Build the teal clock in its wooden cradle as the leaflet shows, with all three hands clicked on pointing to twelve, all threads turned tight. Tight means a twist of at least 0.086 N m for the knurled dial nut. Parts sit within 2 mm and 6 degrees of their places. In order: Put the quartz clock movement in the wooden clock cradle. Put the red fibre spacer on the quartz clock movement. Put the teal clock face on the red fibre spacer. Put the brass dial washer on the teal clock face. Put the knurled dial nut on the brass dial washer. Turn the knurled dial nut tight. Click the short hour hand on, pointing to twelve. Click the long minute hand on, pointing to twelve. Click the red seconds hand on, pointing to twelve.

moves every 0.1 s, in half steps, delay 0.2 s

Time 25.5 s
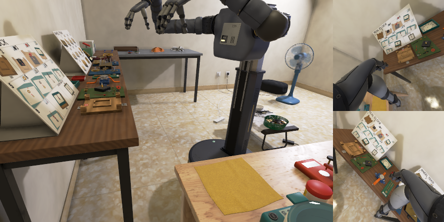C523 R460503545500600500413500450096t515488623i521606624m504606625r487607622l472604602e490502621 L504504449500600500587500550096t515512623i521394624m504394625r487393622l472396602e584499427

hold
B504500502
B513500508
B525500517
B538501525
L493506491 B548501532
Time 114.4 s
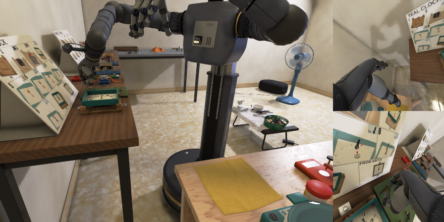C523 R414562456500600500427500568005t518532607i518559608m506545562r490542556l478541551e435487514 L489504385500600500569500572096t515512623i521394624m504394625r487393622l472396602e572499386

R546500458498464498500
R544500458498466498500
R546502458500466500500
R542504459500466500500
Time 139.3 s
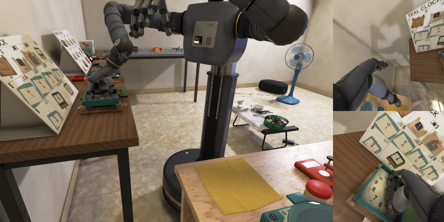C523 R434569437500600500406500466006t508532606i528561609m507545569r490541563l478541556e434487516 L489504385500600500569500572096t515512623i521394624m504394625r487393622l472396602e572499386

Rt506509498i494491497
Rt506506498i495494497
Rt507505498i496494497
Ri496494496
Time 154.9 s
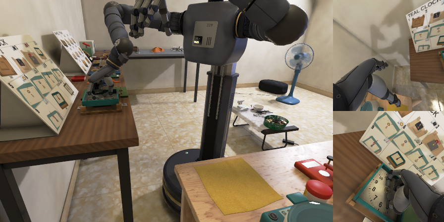C523 R434569437500600500406500466004t507533606i529560609m507545569r490541563l478541556e434487516 L489504385500600500569500572096t515512623i521394624m504394625r487393622l472396602e572499386

Rt506506498i495494497
hold
Rt507505497
Ri496493496
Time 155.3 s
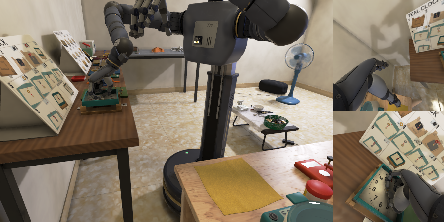C523 R434569437500600500406500466000t509536607i526557609m507545569r490541563l478541556e434487516 L489504385500600500569500572096t515512623i521394624m504394625r487393622l472396602e572499386

R500502500t507506496i496494496
Rt507507496i496494496
Rt507507496i497493496
Rt506508496i498493496
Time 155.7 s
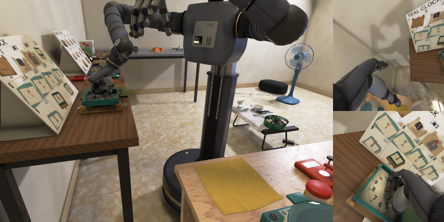C523 R434569437500600500406500466003t513534607i522558609m507545569r490541563l478541556e434487516 L489504385500600500569500572096t515512623i521394624m504394625r487393622l472396602e572499386

Rt505508495
Rt502500499i499501500
Rt502499499i499504500
Rt501498499i499505500
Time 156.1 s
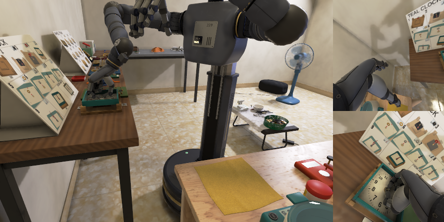C523 R434569437500600500406500466004t517533607i518559609m507545569r490541563l478541556e434487516 L489504385500600500569500572096t515512623i521394624m504394625r487393622l472396602e572499386

Rt499498500i502504500
Rt493499500i506501499
Rt490501500i510497499
Rt489502500i509496500
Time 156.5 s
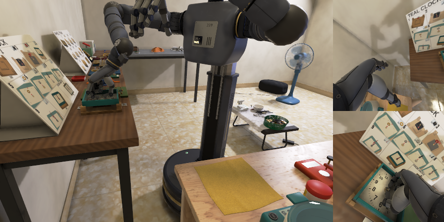C523 R434570437500600500406500466008t517531606i519564609m507545569r490541563l478541556e434487516 L489504385500600500569500572096t515512623i521394624m504394625r487393622l472396602e572499386

Rt495504500i504495500
Rt501507499i498493499
Rt506509498i495491497
Rt507507498i495493497
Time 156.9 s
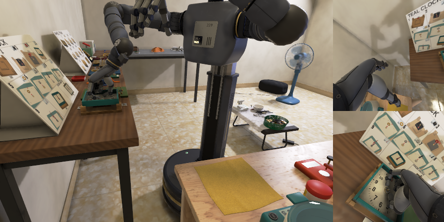C523 R434570437500600500406500466004t506533606i529560609m507545569r490541563l478541556e434487516 L489504385500600500569500572096t515512623i521394624m504394625r487393622l472396602e572499386

hold
Rt507505497
Rt507506497
Rt507506497i496494496
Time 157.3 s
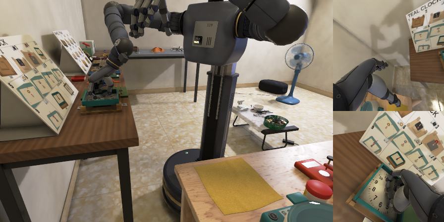C523 R434569437500600500406500466000t509536607i526557609m507545569r490541563l478541556e434487516 L489504385500600500569500572096t515512623i521394624m504394625r487393622l472396602e572499386

Rt507507496
Rt507507496i496493496
Rt507507496i497493496
hold
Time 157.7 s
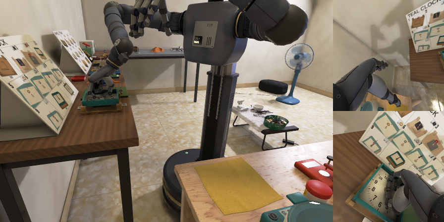C523 R434569437500600500406500466003t513534607i522559609m507545569r490541563l478541556e434487516 L489504385500600500569500572096t515512623i521394624m504394625r487393622l472396602e572499386

Rt503500499i498500500
Rt502499499i499503500
Rt502498499i500505500
Rt500498499
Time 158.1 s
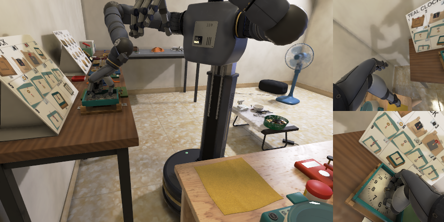C523 R434569437500600500406500466004t517533607i518559609m507545569r490541563l478541556e434487516 L489504385500600500569500572096t515512623i521394624m504394625r487393622l472396602e572499386

Rt495499500i505502500
Rt490501500i508499499
Rt489502500i510496499
Rt492503500i506495499
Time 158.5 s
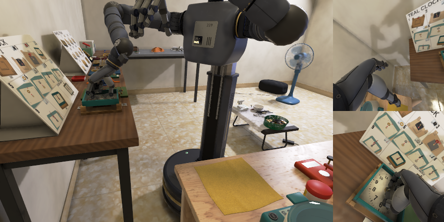C523 R434570437500600500406500466008t517531606i519564609m507545569r490541563l478541556e434487515 L489504385500600500569500572096t515512623i521394624m504394625r487393622l472396602e572499386

R500500500t499505499i501494499
Rt504508499i496492498
Rt506509498i494491497
Rt507506499i496494498
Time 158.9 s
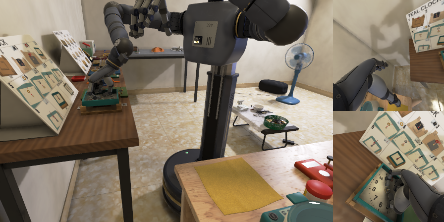C523 R434570437500600500406500466002t506534606i528558608m507545569r490541563l478541556e434487515 L489504385500600500569500572096t515512623i521394624m504394625r487393622l472396602e572499386

Ri496494497
Rt507505497
Rt507506497i496494496
Rt507506496i495494496
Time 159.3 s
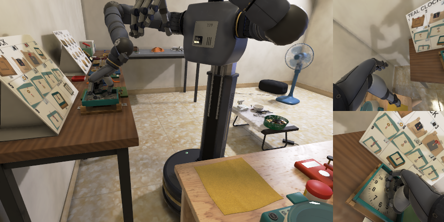C523 R434569437500600500406500466001t510535607i526557609m507545569r490541563l478541556e434487516 L489504385500600500569500572096t515512623i521394624m504394625r487393622l472396602e572499386

Rt508507496
Ri497493496
Rt506508495i499493496
hold
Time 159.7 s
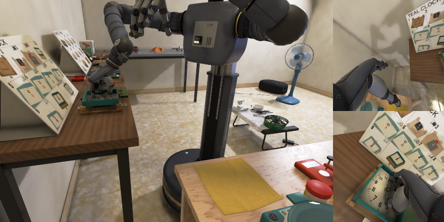C523 R434569437500600500406500466003t514533608i521559609m507545569r490541563l478541556e434487516 L489504385500600500569500572096t515512623i521394624m504394625r487393622l472396602e572499386

Rt502500499i499502500
Rt502498499i499505500
Rt501498499
Rt497498500i503503500
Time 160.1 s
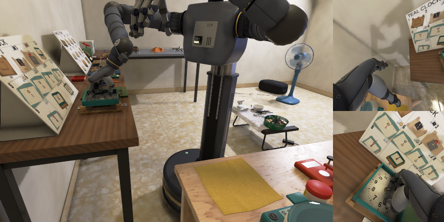C523 R434569437500600500406500466004t517533607i518559609m507545569r490541563l478541556e434487516 L489504385500600500569500572096t515512623i521394624m504394625r487393622l472396602e572499386

Rt492500500i507500500
Rt489501500i510497500
Rt490502500i508496500
Rt496504500i503494499
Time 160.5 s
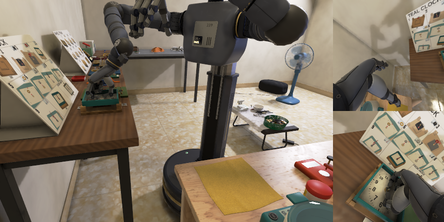C523 R434570437500600500406500466008t513531606i523563609m507545569r490541563l478541556e434487515 L489504385500600500569500572096t515512623i521394624m504394625r487393622l472396602e572499386

Rt502507499i497492498
Rt506509498i494491497
Rt507507498
Rt507506498
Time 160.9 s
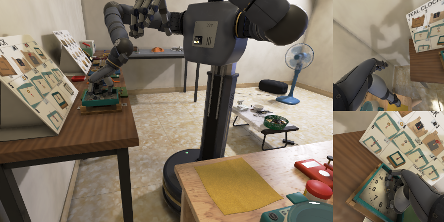C523 R434570437500600500406500466000t507536606i527556608m507545569r490541563l478541556e434487515 L489504385500600500569500572096t515512623i521394624m504394625r487393622l472396602e572499386

Rt507506497i497494496
Rt507506497i496494496
Rt507506496
Rt507507496i496494496
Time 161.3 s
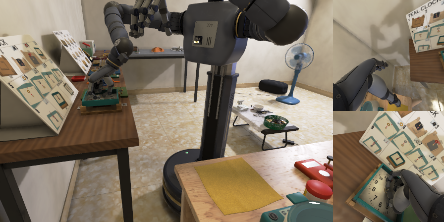C523 R434569437500600500406500466001t510535607i525557609m507545569r490541563l478541556e434487516 L489504385500600500569500572096t515512623i521394624m504394625r487393622l472396602e572499386

Rt507507496i497493496
Rt507508495
Ri499493496
Rt502500499i499501499
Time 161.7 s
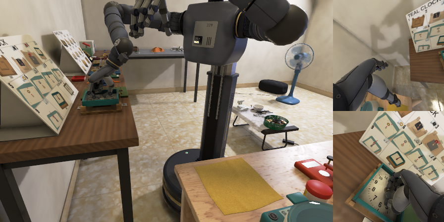C523 R434569437500600500406500466004t515533608i520559609m507545569r490541563l478541556e434487516 L489504385500600500569500572096t515512623i521394624m504394625r487393622l472396602e572499386

Rt501499499i499504500
Rt501498499i499505500
Rt499498500i501504500
Rt494499500i505501500
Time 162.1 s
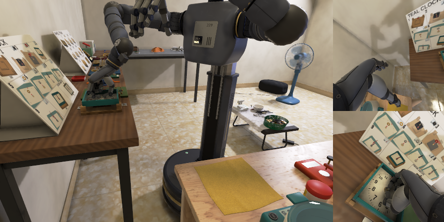C523 R434570437500600500406500466006t518532606i518561609m507545569r490541563l478541556e434487516 L489504385500600500569500572096t515512623i521394624m504394625r487393622l472396602e572499386

Rt490501500i509498500
Rt489502500i509496500
R500500500t494503500i506495499
Rt500506500i500493499
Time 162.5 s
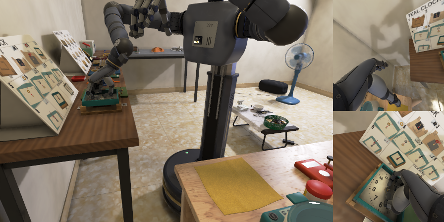C523 R434570437500600500406500466007t510532606i525563609m507545569r490541563l478541556e434487515 L489504385500600500569500572096t515512623i521394624m504394625r487393622l472396602e572499386

Rt505509498i495491497
Rt506509498i494491497
Rt507506498i496494497
hold
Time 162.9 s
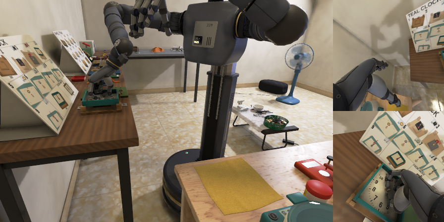C523 R434570437500600500406500466000t507536607i527556608m507545569r490541563l478541556e434487515 L489504385500600500569500572096t515512623i521394624m504394625r487393622l472396602e572499386

Rt507505497i496494496
Rt508506496
Rt508506496i496494496
Rt508507496i497494496
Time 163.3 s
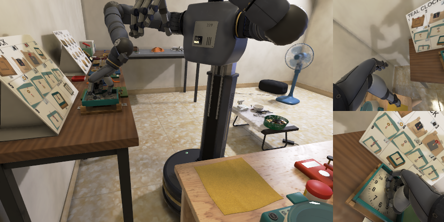C523 R434569437500600500406500466002t510535608i524558609m507545569r490541563l478541556e434487516 L489504385500600500569500572096t515512623i521394624m504394625r487393622l472396602e572499386

Rt507508495i497493496
hold
Rt505508496
Rt502499499i499502500
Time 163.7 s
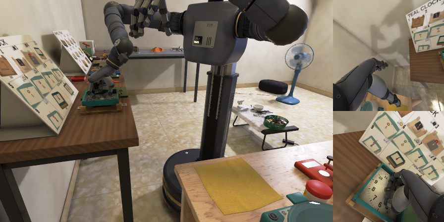C523 R434569437500600500406500466004t516533607i520559609m507545569r490541563l478541556e434487516 L489504385500600500569500572096t515512623i521394624m504394625r487393622l472396602e572499386

Rt501498499i499505500
Rt500498499i500505500
Rt496499500i503503500
Rt491500500i508499500
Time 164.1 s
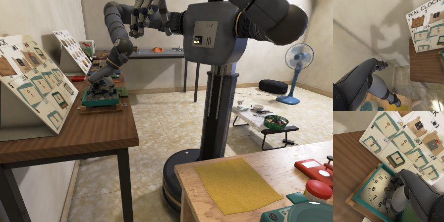C523 R434570437500600500406500466007t518532606i518562609m507545569r490541563l478541556e434488516 L489504385500600500569500572096t515512623i521394624m504394625r487393622l472396602e572499386

Rt489502500i510497500
Rt492503500i508495499
Rt498505500i502494499
Rt503507499i496492498
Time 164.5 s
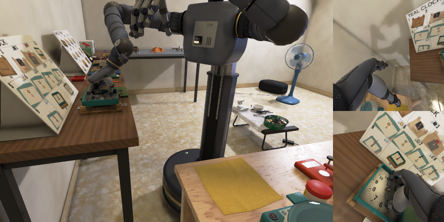C523 R434570437500600500406500466006t508532606i527561609m507545569r490541563l478541556e434488515 L489504385500600500569500572096t515512623i521394624m504394625r487393622l472396602e572499386

Rt506509498i494491497
Rt507506498
Ri496494497
hold
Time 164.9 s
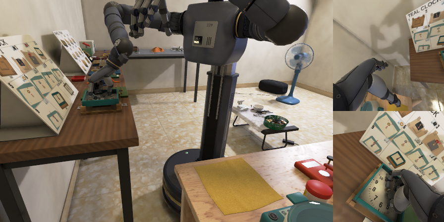C523 R434569437500600500406500466000t508536607i526556609m507545569r490541563l478541556e434487515 L489504385500600500569500572096t515512623i521394624m504394625r487393622l472396602e572499386

Rt506506497
Rt506506496i496494496
Rt507507496
hold
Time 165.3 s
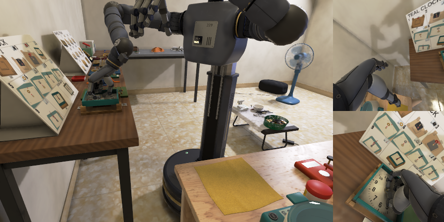C523 R434569437500600500406500466002t510534608i525557609m507545569r490541563l478541556e434487516 L489504385500600500569500572096t515512623i521394624m504394625r487393622l472396602e572499386

Rt505508496i498494496
Rt505508496
Rt501500499i499501499
Rt500498499i501504500
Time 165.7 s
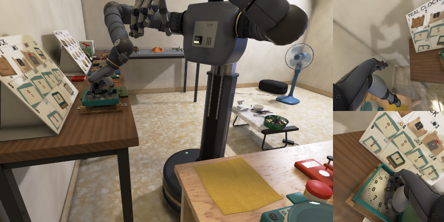C523 R434569437500600500406500466003t514533607i520559609m507545569r490541563l478541556e434487516 L489504385500600500569500572096t515512623i521394624m504394625r487393622l472396602e572499386

Ri501505500
Rt498498500i503503500
R500500500t494500500i505500500
Rt492501500i507497500
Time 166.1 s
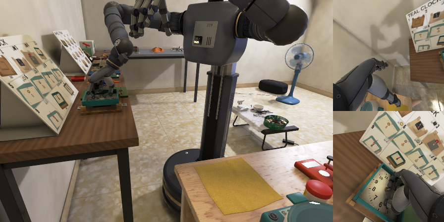C523 R434570437500600500406500466007t515532606i521562609m507545569r490541563l478541556e434488516 L489504385500600500569500572096t515512623i521394624m504394625r487393622l472396602e572499386

Rt493502500i506496500
Rt497503500i502495499
Rt502506499i498494498
Rt506509498i495492497
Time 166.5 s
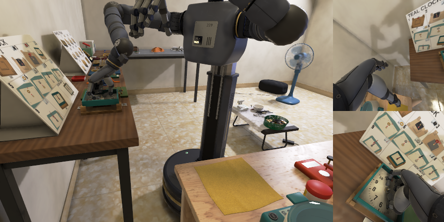C523 R434570437500600500406500466005t507532606i528561609m507545569r490541563l478541556e434488515 L489504385500600500569500572096t515512623i521394624m504394625r487393622l472396602e572499386

Rt507507498i495493497
Ri496494498
hold
hold
